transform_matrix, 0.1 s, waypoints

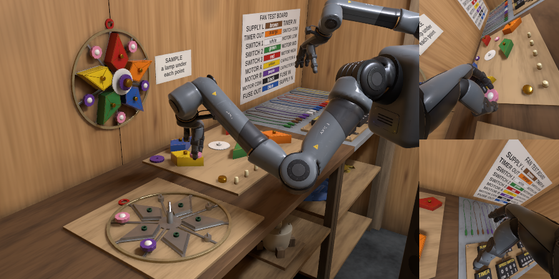R 605 53 283, 0 0 -100, 100 0 0, 96, tips 17 -13 122, 29 106 123, 6 107 125, -18 107 121. L 322 588 105, 0 0 -100, -92 40 0, 30, tips 17 -22 124, 25 -68 125, 6 -68 125, -13 -42 57. Base. Camera -774 894 586, 89 -28 -36, -30 -95 0
right matrix: 0.000 1.000 -0.001 0.605 1.000 0.000 0.000 0.053 0.000 -0.001 -1.000 0.283; gripper: 0.096; thumb: 0.017 -0.013 0.122; index: 0.029 0.106 0.123; middle: 0.006 0.107 0.125; ring: -0.018 0.107 0.121
left matrix: -0.402 -0.916 0.002 0.322 -0.916 0.402 0.004 0.588 -0.005 -0.001 -1.000 0.105; gripper: 0.030; thumb: 0.017 -0.022 0.124; index: 0.025 -0.068 0.125; middle: 0.006 -0.068 0.125; ring: -0.013 -0.042 0.057
base: 0.000 0.000 0.000

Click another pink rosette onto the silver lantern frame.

right matrix: -0.001 1.000 0.000 0.604 1.000 0.001 0.000 0.054 0.000 0.000 -1.000 0.283
left matrix: -0.405 -0.915 -0.001 0.213 -0.915 0.404 0.005 0.641 -0.004 0.003 -1.000 0.104; gripper: 0.015; thumb: 0.018 -0.032 0.122; index: 0.025 -0.063 0.124; middle: 0.006 -0.063 0.123; ring: -0.013 -0.041 0.058
base: 0.000 0.000 0.001
